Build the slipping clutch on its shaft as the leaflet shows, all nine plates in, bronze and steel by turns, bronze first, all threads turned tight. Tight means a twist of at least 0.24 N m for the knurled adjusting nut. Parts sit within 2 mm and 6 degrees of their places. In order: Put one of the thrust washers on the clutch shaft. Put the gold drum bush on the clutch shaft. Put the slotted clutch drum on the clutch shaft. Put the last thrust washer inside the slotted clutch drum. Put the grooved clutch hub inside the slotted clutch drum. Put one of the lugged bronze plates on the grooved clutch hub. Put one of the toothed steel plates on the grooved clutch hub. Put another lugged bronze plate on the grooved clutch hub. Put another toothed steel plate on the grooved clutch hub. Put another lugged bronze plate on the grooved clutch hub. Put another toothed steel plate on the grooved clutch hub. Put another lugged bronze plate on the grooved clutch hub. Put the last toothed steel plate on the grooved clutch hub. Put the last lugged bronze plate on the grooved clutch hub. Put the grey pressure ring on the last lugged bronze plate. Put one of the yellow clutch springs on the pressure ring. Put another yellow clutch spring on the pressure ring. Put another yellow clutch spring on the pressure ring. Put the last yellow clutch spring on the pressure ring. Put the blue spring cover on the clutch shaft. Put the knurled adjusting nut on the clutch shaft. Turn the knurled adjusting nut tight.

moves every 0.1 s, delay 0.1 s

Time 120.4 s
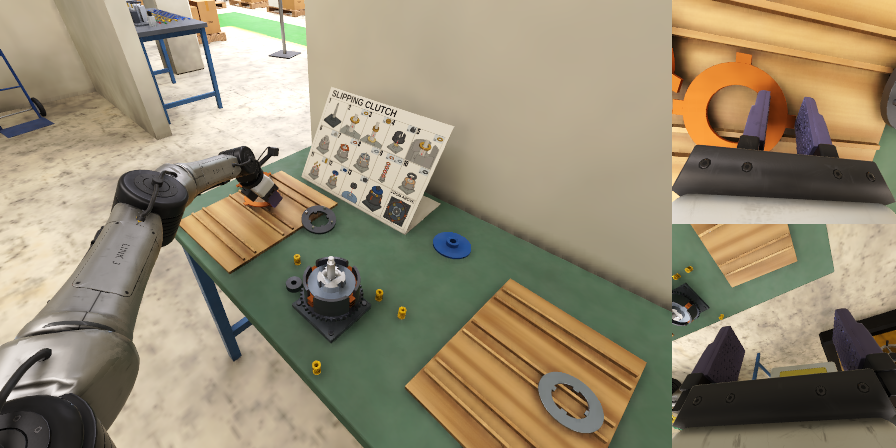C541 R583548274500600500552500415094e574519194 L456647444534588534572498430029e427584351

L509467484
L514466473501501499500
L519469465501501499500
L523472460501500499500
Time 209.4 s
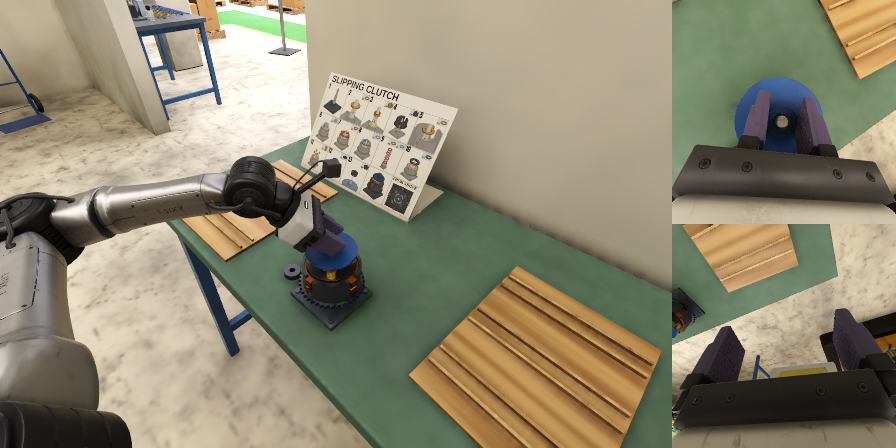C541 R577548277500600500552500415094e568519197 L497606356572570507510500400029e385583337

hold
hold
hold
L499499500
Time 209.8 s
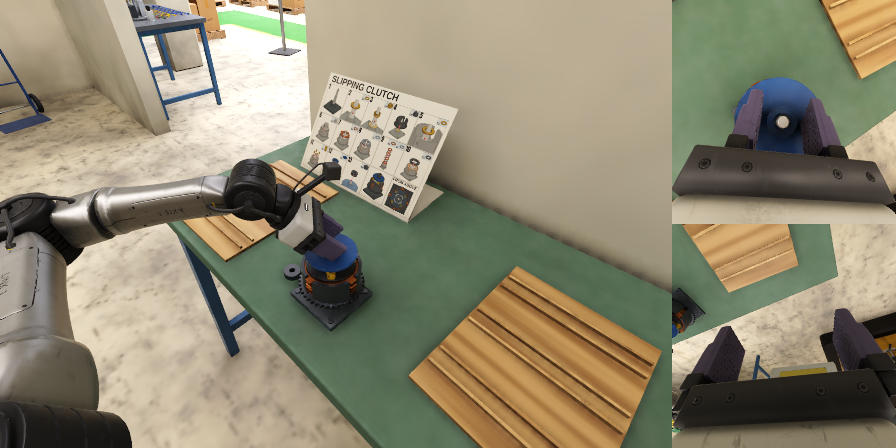C541 R577548277500600500552500415094e568519197 L497606356572569507510500400042e385583337

L500492500
L500483500500500500508
L499474501500501501500
L495468503500502503500
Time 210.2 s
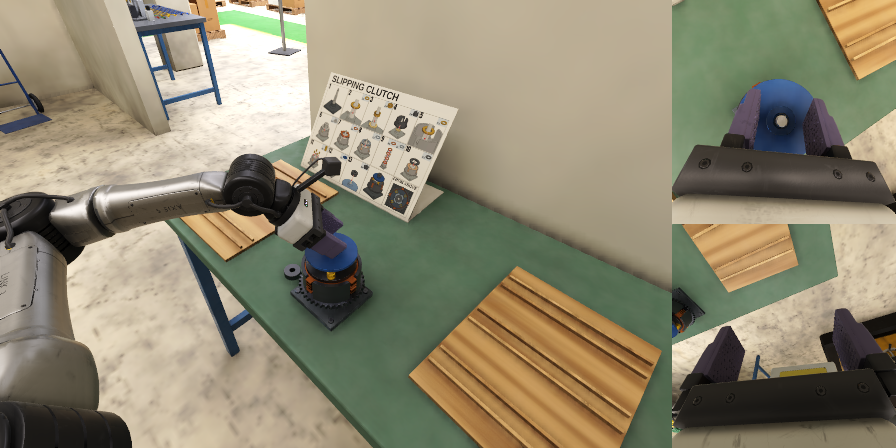C541 R577548277500600500552500415094e568519197 L497602356572569507510500400050e385583337

L489469507500503504500
L482476511499503505500e500503500
L476490516499503505500
L473503518500503505500
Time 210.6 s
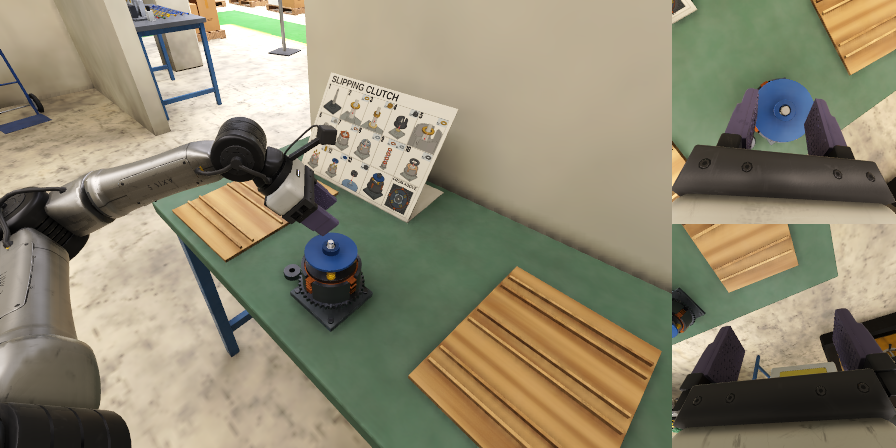C541 R577548277500600500552500415094e568519197 L493591359568573504506500400050e386582338

L472520518500504505500
L473533517500504505500
L478543515500503505500e488509489
L483548511500503505500e491508491
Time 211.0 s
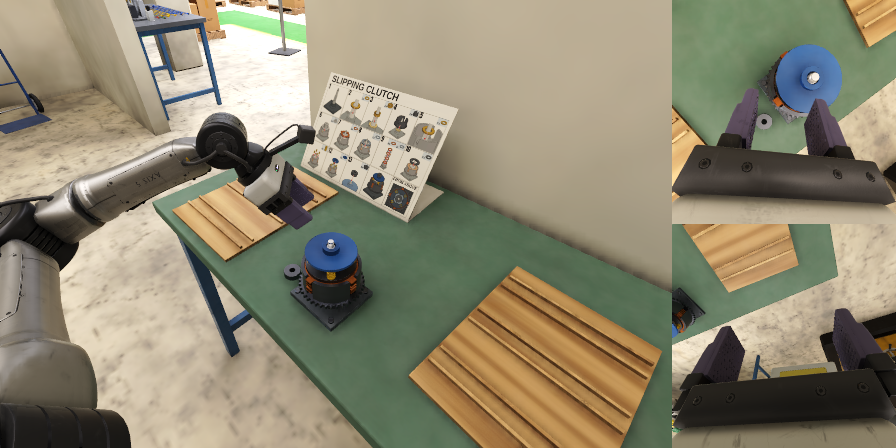C541 R577548277500600500552500415094e568519197 L481597366563578501501500400050e381586334

L487551508500503506500e494505494
L490550505500503506500e496503496
L493547503500503505500
L496540502501504505500
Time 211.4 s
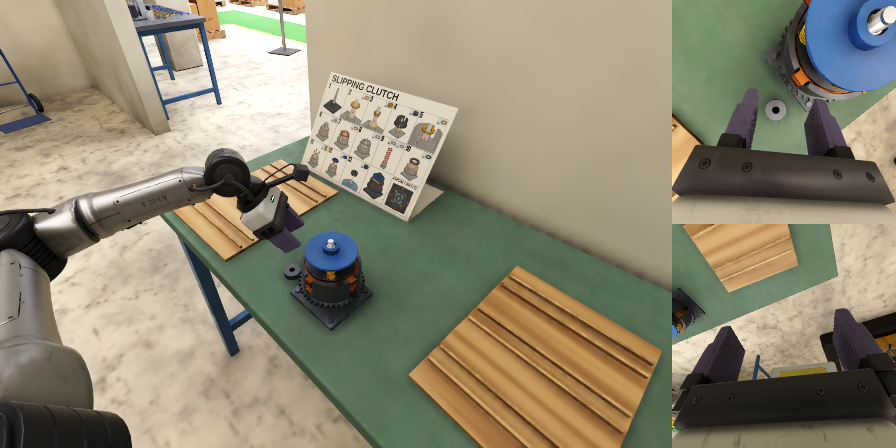C541 R577548277500600500552500415094e568519197 L475617370557582498497500400050e378588331

L498532501501504505500
L499523501501503505500
L499512500
L499504500500501501500
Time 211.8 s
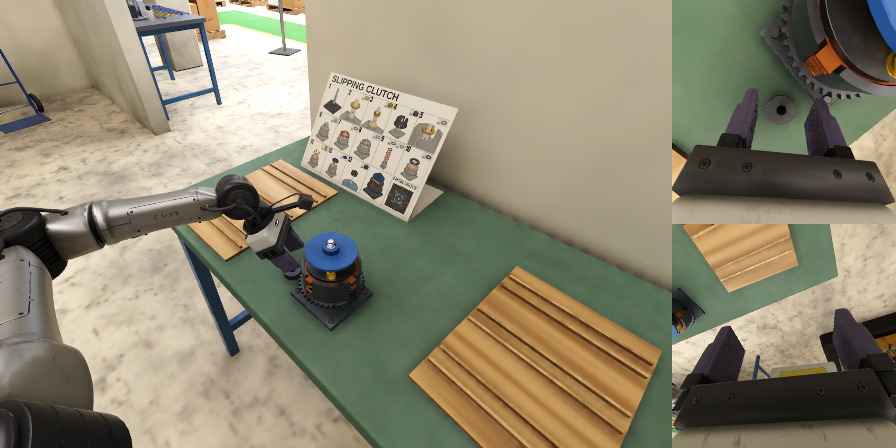C541 R577548277500600500552500415094e568519197 L474632371550586496491500400050e380586333

hold
hold
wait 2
L501499499
hold
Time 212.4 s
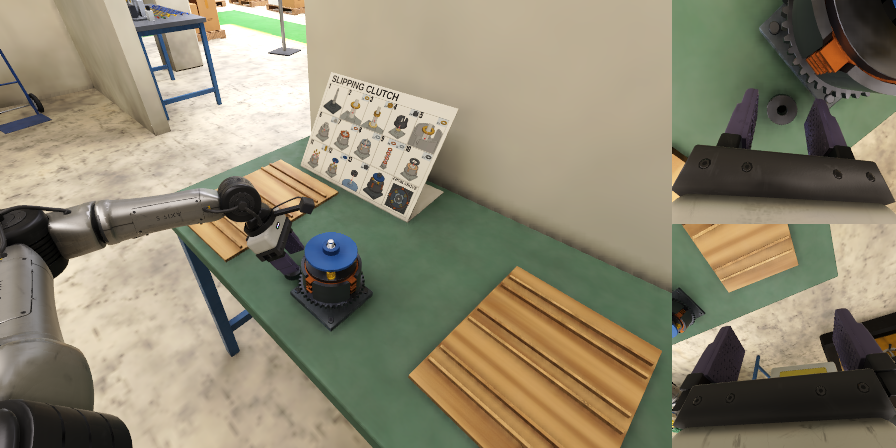C541 R577548277500600500552500415094e568519197 L474633371550587495490500400050e380586333

hold
hold
L501507499
L502514499
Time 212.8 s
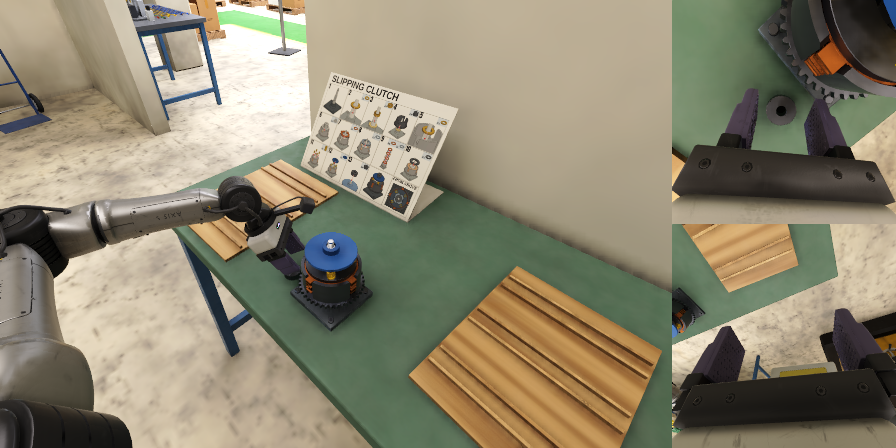C541 R577548277500600500552500415094e568519197 L474633370550587495490500400050e380586333

L501518499e503502502
L500517500e502503501
L500511500
hold
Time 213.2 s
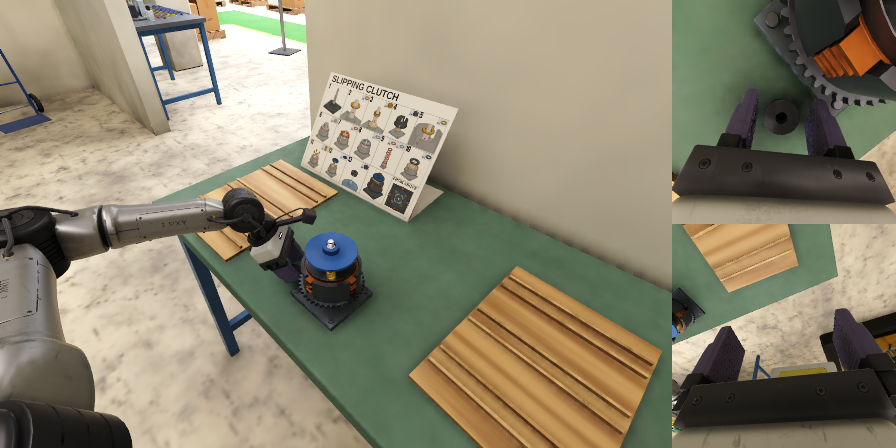C541 R577548277500600500552500415094e568519197 L475640370550587495490500400050e381586333

hold
L500500500500500500460
L500500500500500500460
L500500500500500500460
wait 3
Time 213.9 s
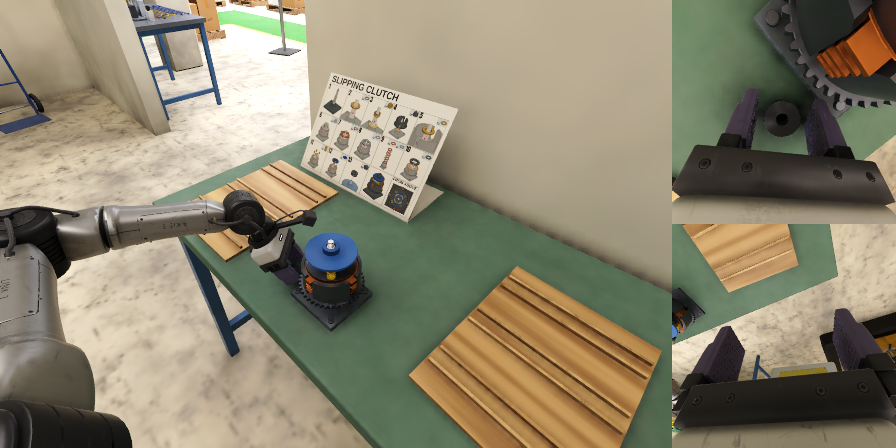C541 R577548277500600500552500415094e568519197 L475640370550587495490500400050e381587334

L500500500500500500460
L500500500500500500464
L500499500
L500493500500499500500
